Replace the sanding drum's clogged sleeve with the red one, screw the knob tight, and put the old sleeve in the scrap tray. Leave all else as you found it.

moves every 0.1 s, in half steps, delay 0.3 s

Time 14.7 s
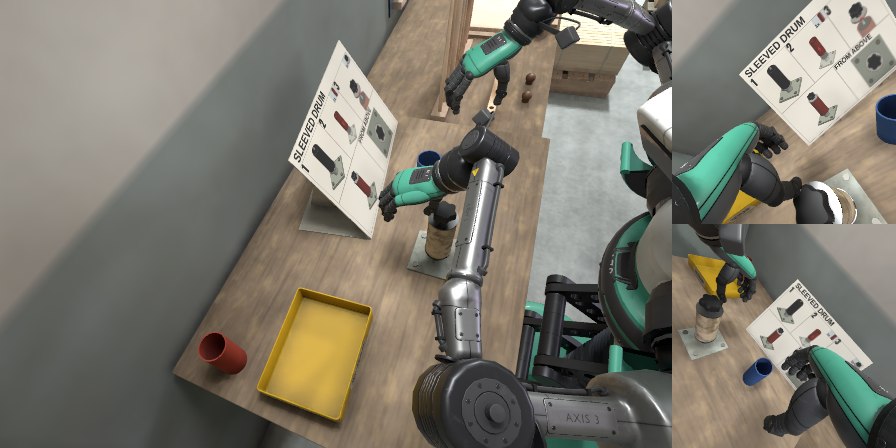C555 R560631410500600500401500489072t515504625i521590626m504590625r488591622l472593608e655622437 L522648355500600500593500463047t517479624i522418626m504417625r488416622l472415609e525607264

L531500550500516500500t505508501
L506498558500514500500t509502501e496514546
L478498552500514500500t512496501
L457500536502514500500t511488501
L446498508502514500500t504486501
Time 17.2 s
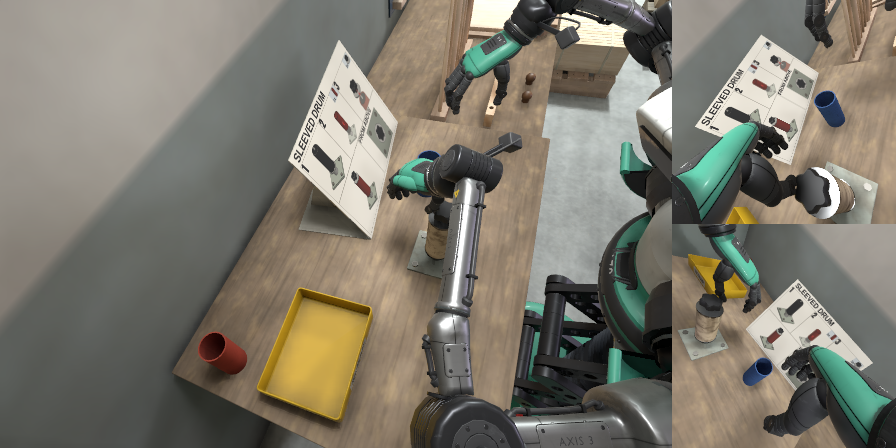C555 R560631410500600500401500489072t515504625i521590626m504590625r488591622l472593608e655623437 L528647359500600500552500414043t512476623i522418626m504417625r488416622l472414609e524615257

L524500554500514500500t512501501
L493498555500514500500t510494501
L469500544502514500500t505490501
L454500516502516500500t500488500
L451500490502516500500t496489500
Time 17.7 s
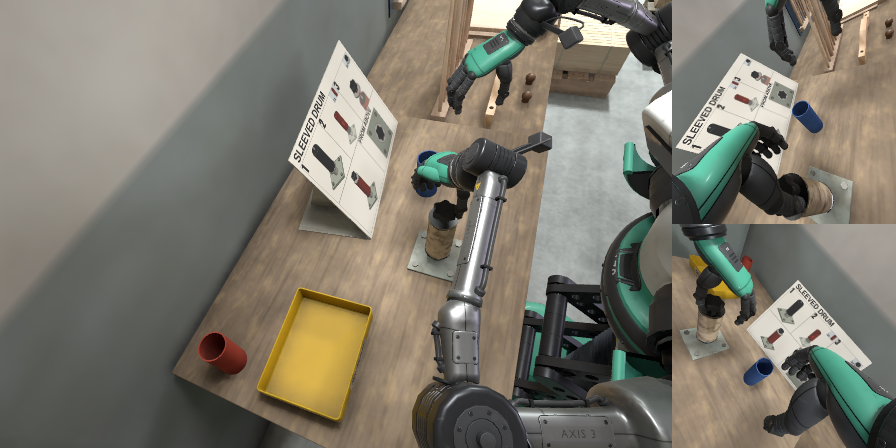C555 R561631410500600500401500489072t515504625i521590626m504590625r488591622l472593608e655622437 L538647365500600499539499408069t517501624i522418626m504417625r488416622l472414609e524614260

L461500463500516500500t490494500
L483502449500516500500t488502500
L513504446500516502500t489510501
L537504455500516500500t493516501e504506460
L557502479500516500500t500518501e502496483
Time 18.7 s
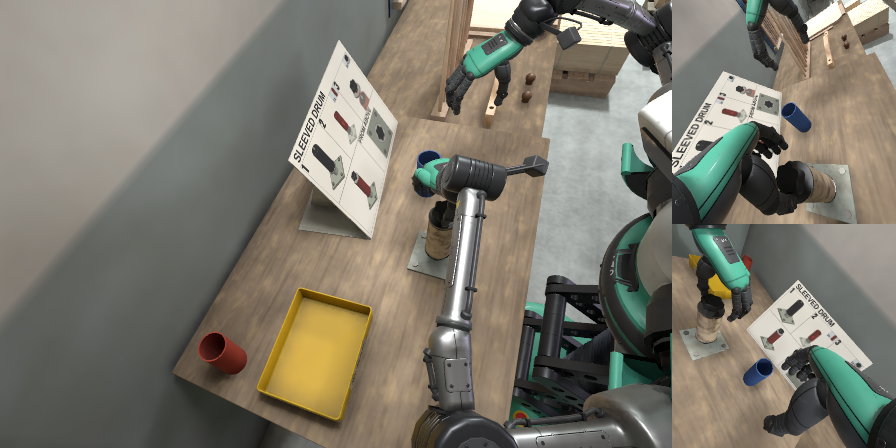C555 R561631409500600500401500489072t515504625i521590626m504590625r488591622l472593608e655623437 L538647359499600500515500401062t507495623i521419626m504418625r488418622l472417609e524618254

L499500496t501482499i500504499m500500499r500503500l500502500
Lt502472496i499511497m500502498
Lt502469493i499516496m500507498
L500500498500494500500
L500500500500456500500t502471492i499521494m500510498r500504500l501504500
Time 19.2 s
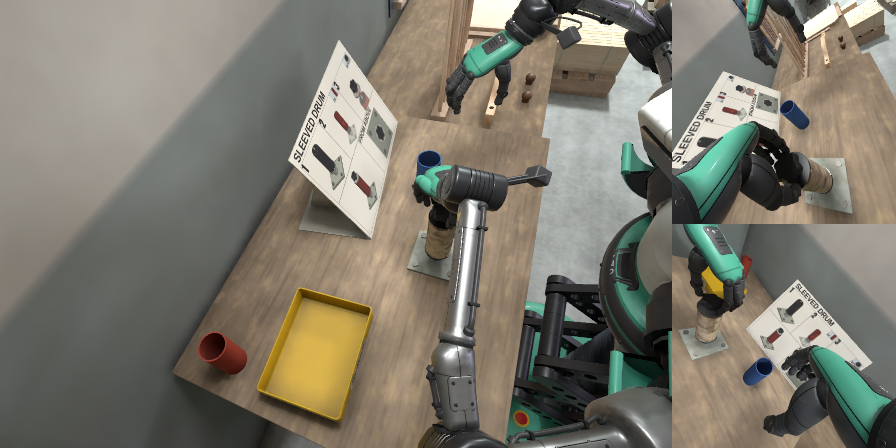C555 R561631410500600500401500489072t515504625i521590626m504590625r488591622l472593608e655623437 L537647354500600500515500401041t515483624i521427626m504427625r488430622l472428609e524619250

L500500500500412500500l501505500
L500500500500386500500i499522494r500504500e503444551
L500500500500380500500l500502500
L500500500500380500500
L502498500500388500500e516444593
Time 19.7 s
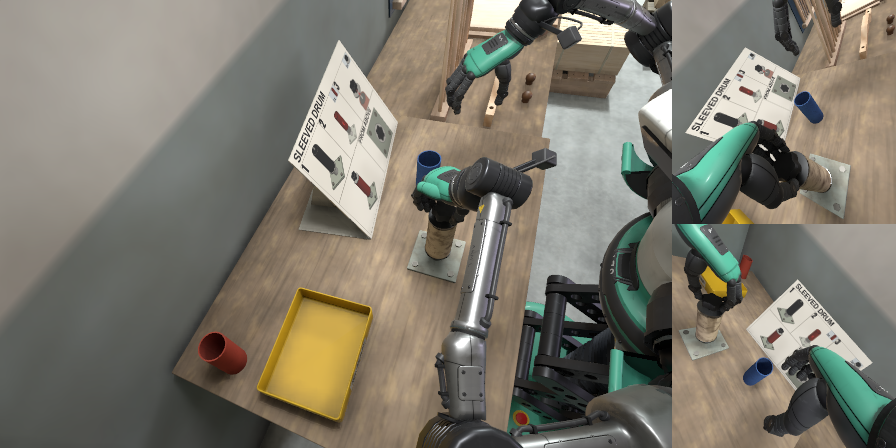C555 R561631410500600500401500489072t515504625i521590626m504590625r488591622l472593608e655623437 L537647354500600500551500414036t515480624i521428625m504429625r488434622l473432609e525615251

L502490500500426500500e521444561
L502480500e519454522
L502482498
hold
hold
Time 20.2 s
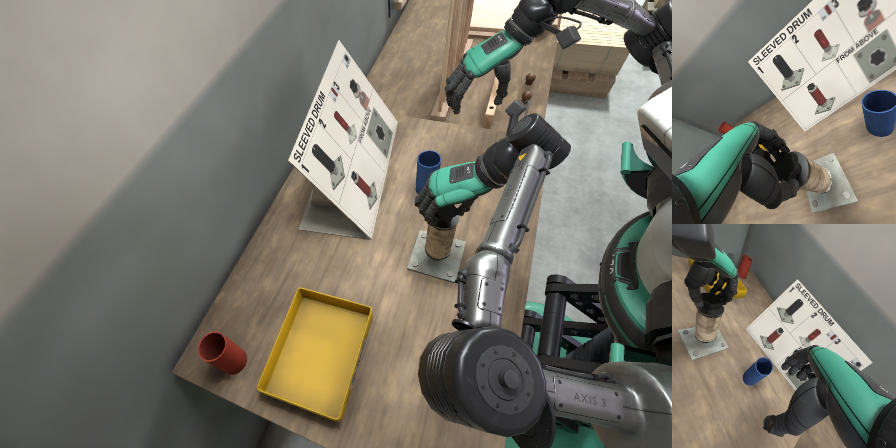C555 R561631410500600500401500489072t515504625i521590626m504590625r488591622l472593608e655622437 L537646354500600500598500481036t515480624i521428625m504429625r488436622l473433609e528601270

hold
hold
hold
L500490498500510500500
L499482496500522500500
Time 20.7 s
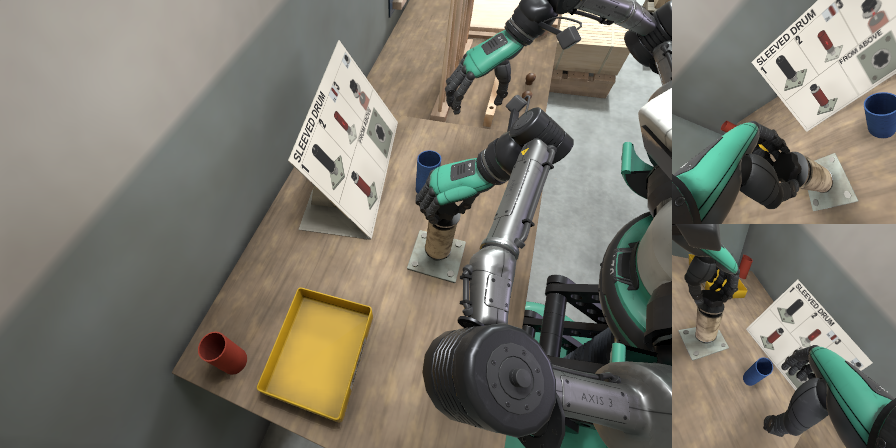C555 R561631410500600500401500489072t515504625i521590626m504590625r488591622l472593608e655622437 L537644354500600500598500481036t515480624i521428625m504429625r488436622l473433609e529599270

L497476488500530500500
R499500496 L497478476500532502500
R494502481500498500500 L493486460500534502500
R486508462 L489498447500536500500
R474512438500498500500 L484514436500538498500
R467518421500496500500 L483526430500538500500e512544393
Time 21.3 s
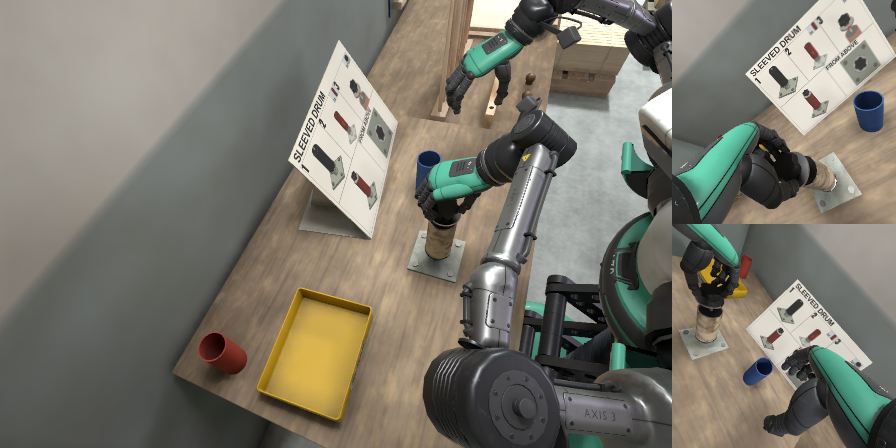C555 R561631410500600500401500489072t515504625i521590626m504590625r488591622l472593608e655622437 L536641352500600500593500464036t515480624i521428625m504429625r488436622l473433609e528600264

R462520408 L484540426500536500500e522548383
R461520404500496500500 L483548422500536500500
R460520402500496500500 L483560420500536500500
R460522402500496500500 L481568422500536500500
R460522402500496500500 L484580426498536500500
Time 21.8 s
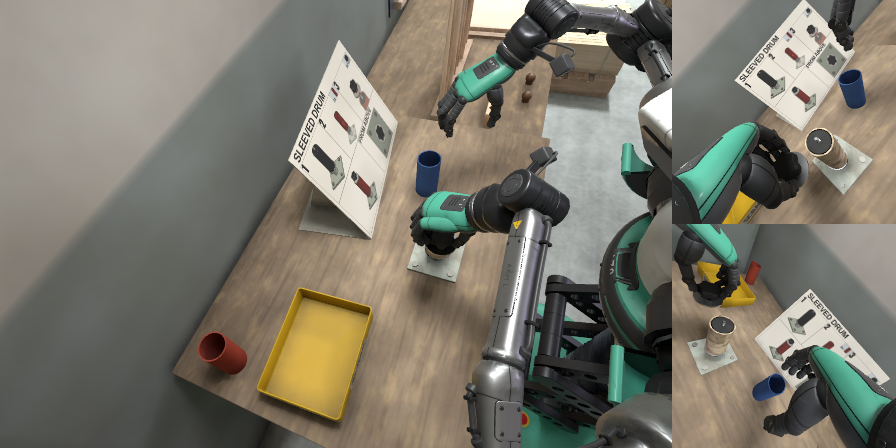C555 R554634394500600500401500486072t515504625i521590626m504590625r488591622l472593608e644621439 L533645337500600500577500436036t514480624i521428625m504429625r488436622l473433609e529609239

R461520404500496500500e407486477 L486586434498534500500
R462520408500494500500e414480472 L488592445498532500500
R465520413e419482466 L489590459500528498500
R472516428500496502500 L494578475500524500500
R480512447 L497560486500516500500
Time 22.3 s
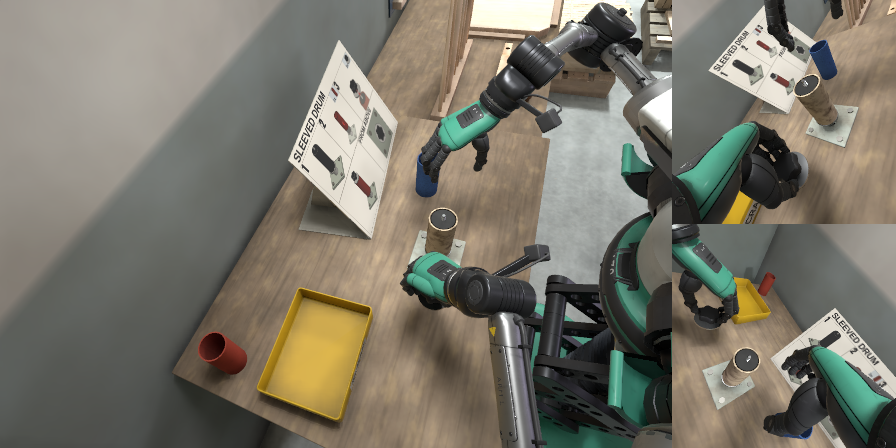C555 R544640370501600500402501483072t515504625i521590626m504590625r488591622l472593608e621618436 L529663318500600500553500415036t514480624i521428625m504429625r488436622l473433609e544624213

R488506474 L499532494500508500500
hold
hold
R502498500
hold
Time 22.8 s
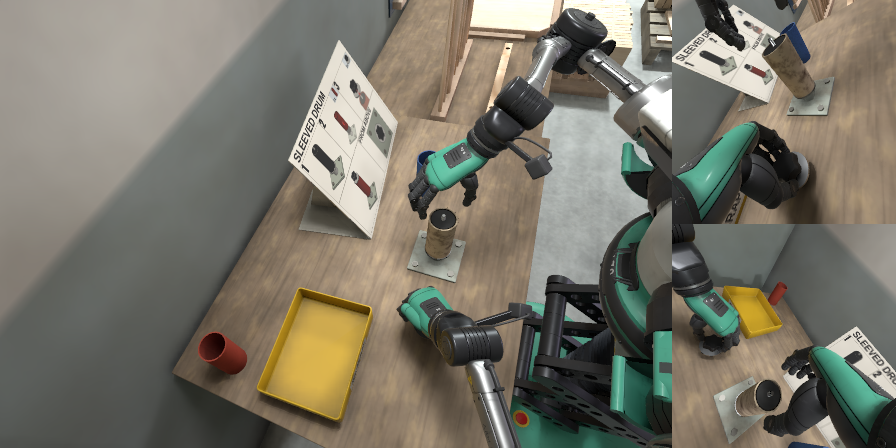C555 R537643354500600500402500480072t515504625i521590626m504590625r488591622l472593608e606615429 L527680312500600500538500407036t514480624i521428625m504429625r488436622l473434609e551629206

R502510500 L500506500
R502528500 L500520500
R502546500 L500530502t502485497i500510498m501505499
R502554500 L500532502t501500500i500501500m500501500
R502556500t500504500i500495500m500494500r500495500l500491501 L500526500t500501500i500499500m500499500r500499500l500499500
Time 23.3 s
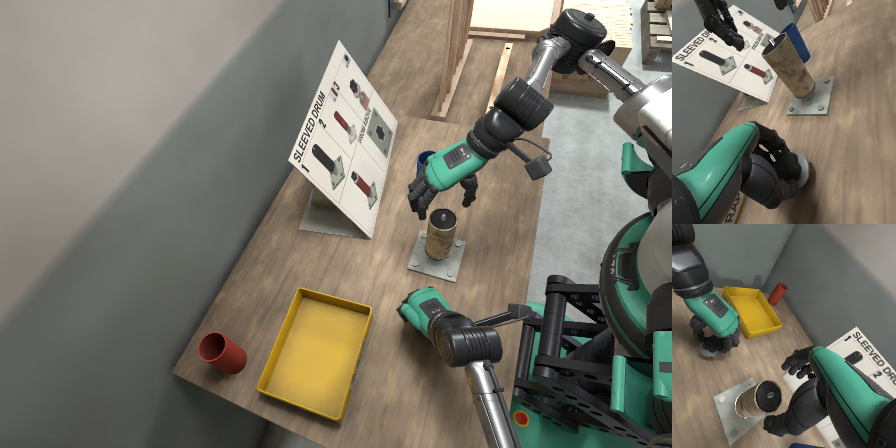C555 R537644354500600500402500480072t515504625i521590626m504590625r488591622l472593608e606615430 L527681312500600500538500407036t514480624i521428625m504429625r488436622l473434609e551629206

R502552500t500509500i500490500m500489500r500489500l500485501 Lt500501500i499498500m500498500r500498500l500498500
R502540500t500510500i500489500m500488500r500488500l500486501 Lt500501500i500498500m500497500r500497500l500497500
Rt500510500i500489500m500490500r500489500l500495500 Lt500502500i500497500m500497500r500496500l500496500
Rt500508500i500495500m500495500r500495500l500498500 Lt500507500i500492500m500492500r500487500l500488500
Rt500503500i500498500m500499500r500496500l500498500 Lt500509500i500489500m500489500r500486500l500482500
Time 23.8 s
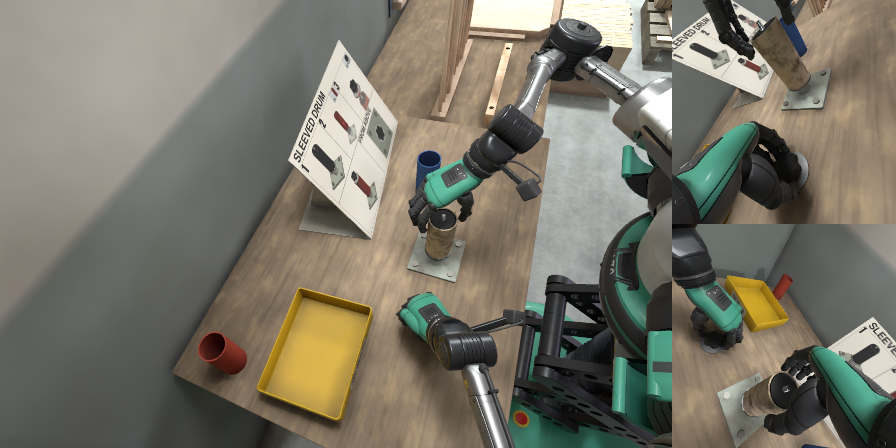C555 R537657354500600500402500480063t515507625i521585626m504585625r488586622l472584609e606621431 L527687312500600500538500407041t515483624i521427626m504428625r488435622l473433609e551630206

Rt501516498i500492499m500497499 L502500500t500507500r500488500
Rt502528494i499486497m500493498 Lt500503500m500495500r500491500
Rt502530493i499484497m500491498
Rt502532492i499480496m500487497r500498500l500499500
Ri500479496r500495500l500496500
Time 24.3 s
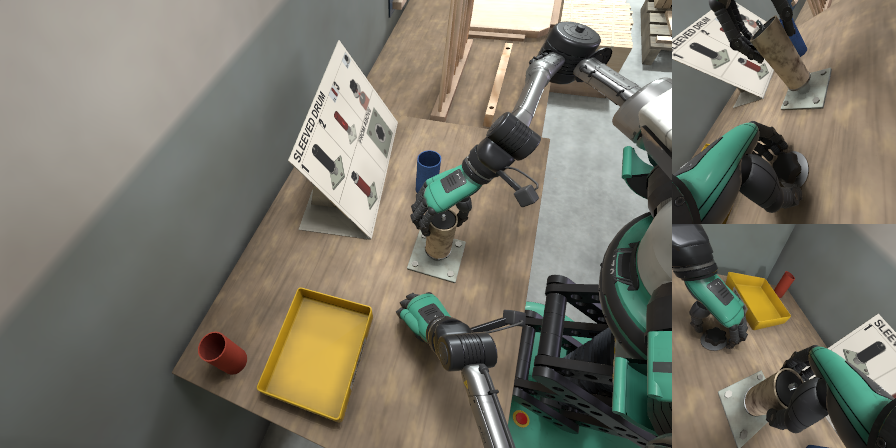C555 R537659354500600500402500480051t515513625i521579626m504578626r488575622l472576609e607622431 L527687312500600500538500407060t515491624i521416626m504417625r487420622l472414610e551630206

R498496500t502530492r500496500 L500496500t500502500i500498500m500497500r500498500l500498500
R498476500t502528493i499481497m501489498 L500480500t500505500i500495500m500494500r500495500l501498500
R500450500t501526494i499483497 L496460499l500497499
R500422500t501524495i499485497m501491498 L472448496500490500500l500497499
R500408500t501522496i499486498 L443444492500480500500
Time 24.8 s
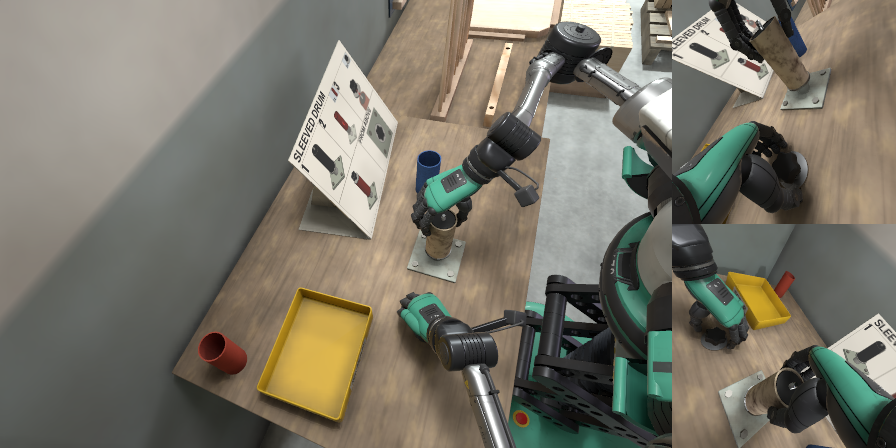C555 R537659354500600500402500480047t515516625i522578625m503577625r488571622l472573609e607622431 L528687312500600500538500407063t515492624i521414626m504415625r487414622l472412609e551630206

R498404498t501520496i499487498m501492498 L415448488500470500500
R498404500t501519497e495452487 L401452487500466500500
R497404505t501518497i499488498e495454485 L392458485500464500500e476486520
R493410516500502500500t501520497i499487498 L388460483500466500500e473484524
R477434546500508500500t501521496 L386462484500466500500
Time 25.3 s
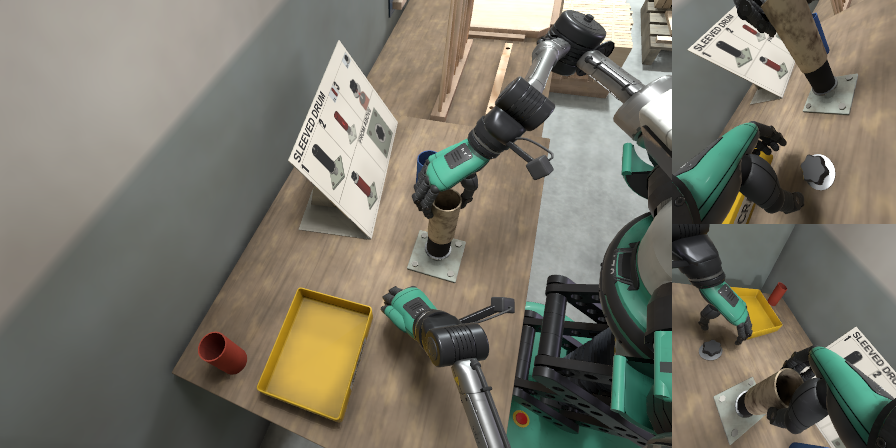C555 R537641354500600500402500480048t515515625i521578626m504577626r488570622l472572609e605615429 L517676310500600500548500412072t515497624i521410626m504409625r487409622l472407608e550628207

R460460578500512500500t501522496 L388466485500464500500
R448484601500514500500 L386468486500464502500
R445496606500512500500t501523496i500486498m500491498 L386468484500464502500
R445502606500514500500 L384470484500464502500
R447504604500514500500 L386470484500466502500e462482551
